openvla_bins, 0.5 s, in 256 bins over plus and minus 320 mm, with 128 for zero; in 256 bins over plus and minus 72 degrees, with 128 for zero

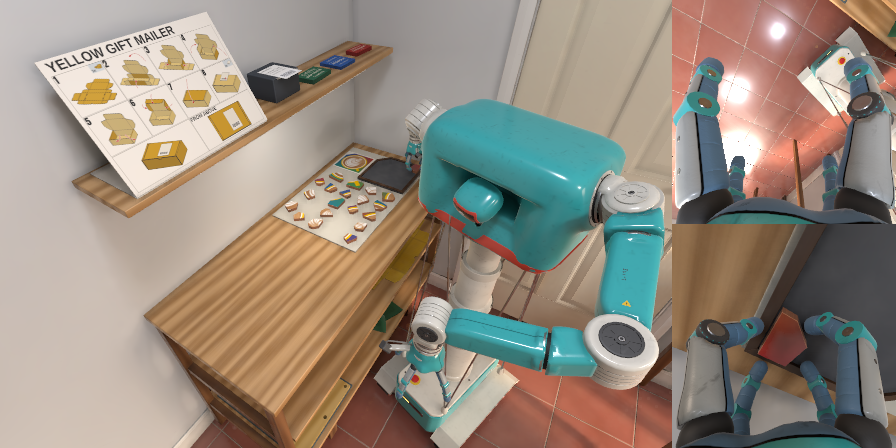R 359 -264 1690, 11 74 66, -63 -46 62, 54, tips 0 -34 123, 34 0 123, 0 33 123, -33 0 124. L 199 347 870, 5 75 66, -63 -49 60, 126, tips 0 73 123, 73 0 123, 0 -73 123, -73 0 123. Base. Camera 1797, -5 -75 -66

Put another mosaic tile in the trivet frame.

99 125 119 126 110 114 83 128 130 128 124 128 127 128 124 127 132 128 127 128 128 128 128 128 128 255 128 128 128 128 128 128 128 128 128 128 128 128 128 128 128
